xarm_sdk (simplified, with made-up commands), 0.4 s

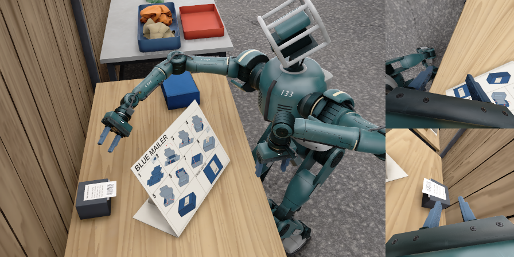R 737 -249 177, 81 50 -32, 50 -28 82, 40. L 372 236 190, 0 -14 -99, 94 -34 5, 80. Base. Camera 1072 837 1086, -44 -65 -62, -81 59 -5
right.set_servo_cartesian([736.7, -249.4, 176.8, 111.4, -28.1, 111.2])
right.set_gripper_position(311)
left.set_servo_cartesian([372.3, 236.1, 190.2, 177.0, 7.4, 69.6])
left.set_gripper_position(616)
base.move(0.0, 0.0, 0.0)

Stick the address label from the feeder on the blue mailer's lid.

right.set_servo_cartesian([734.6, -225.0, 184.1, 111.3, -28.1, 111.2])
left.set_servo_cartesian([372.2, 235.8, 190.3, 177.0, 7.4, 69.6])
